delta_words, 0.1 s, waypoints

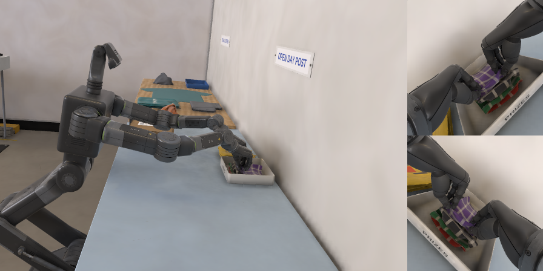R 244 614 1663, 14 97 21, 89 -22 39, 0, tips 16 36 125, 22 51 126, 4 49 126, -12 47 122, -28 49 110. L 236 613 1749, 18 96 -19, -95 22 20, 0, tips 15 -39 125, 22 -50 126, 4 -52 124, -12 -47 122, -28 -49 109. Base. Camera 674, 3 28 96, 100 -10 0

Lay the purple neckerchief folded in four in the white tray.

R near 1 tipaway 0t501520492i499489496m501493496r500500500l501501500 L left 1 down 1 away 1 tipaway 0 open 1t502483493i498510496m500502499l500500500 B500501500
